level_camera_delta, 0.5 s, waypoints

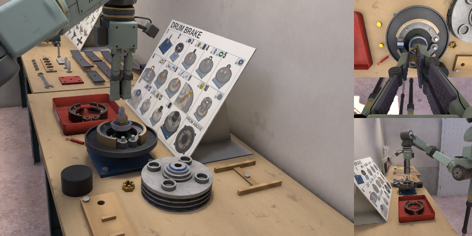R -108 248 722, 1 100 -1, 45 -1 -89, 13. Base. Camera 410, 3 39 92, 100 -7 0

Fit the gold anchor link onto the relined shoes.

R528545453500500500499 B500500500
